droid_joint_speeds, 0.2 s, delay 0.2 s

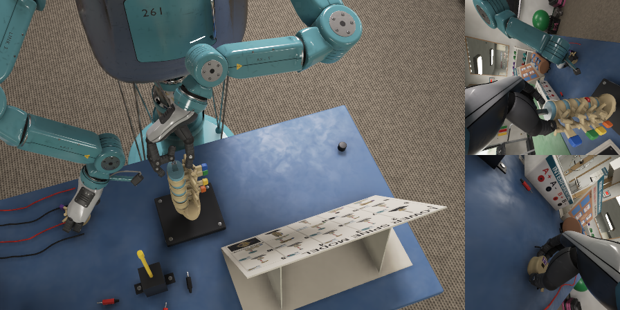R joints 76 39 -125 102 40 -87 124, 377 -331 21, -25 -24 -94, 71 -71 0, 36, tips 16 22 124, 24 73 125, 6 74 125. L joints 75 14 -81 107 44 -62 -6, 449 -93 265, 55 1 -83, 1 100 1, 26, tips 15 -18 124, 15 -76 126, 6 -43 74. Torso joints 392. Base. Camera 921 -142 1151, -45 17 -87, 32 95 1

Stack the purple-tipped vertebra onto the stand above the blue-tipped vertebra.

[0.01, 0.00, 0.00, 0.01, 0.01, -0.01, 0.00, 0.78, 0.000, 0.000, 0.000, 0.000, 0.000, 0.000, 0.000, 0.000, 0.000, 0.14, 0.31, 0.15, 0.57, 0.19, -0.30, 0.25, 0.73, -0.002, -0.028, 0.000, 0.000, 0.027, 0.000, 0.000, 0.000, 0.000, -0.004, 0.000, 0.000, 0.00]
